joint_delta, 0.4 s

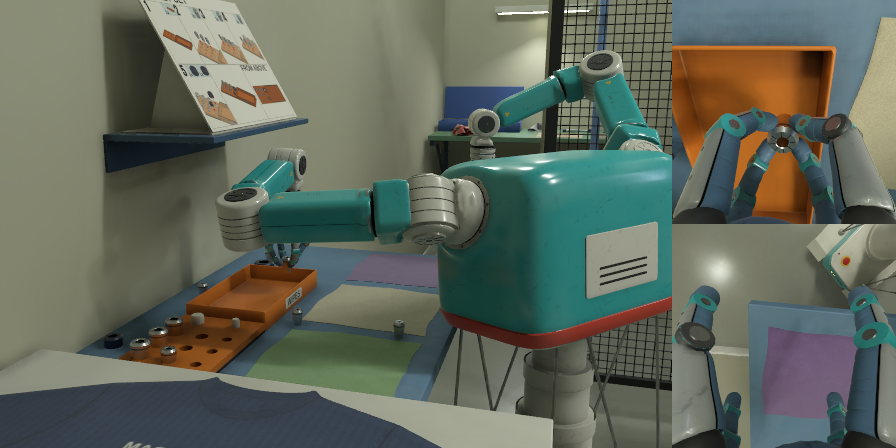R joints 131 62 -119 111 -58 65 146, 434 -213 142, 0 0 -100, 0 100 0, 126, tips 0 -73 123, 72 0 123, 0 72 123, -72 0 123. L joints 67 63 -47 101 -96 99 -46, 500 299 79, 7 -2 -100, -10 -100 1, 19, tips 0 15 123, 17 0 123, 0 -17 123, -17 0 123. Torso joints 315. Base. Camera -801 1007 488, 82 -53 -22, -54 -84 -1

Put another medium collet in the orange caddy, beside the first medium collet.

R500500500501500500500500 L418626547596545467473485t500489494i484500492m500516492r516500491 B500500500
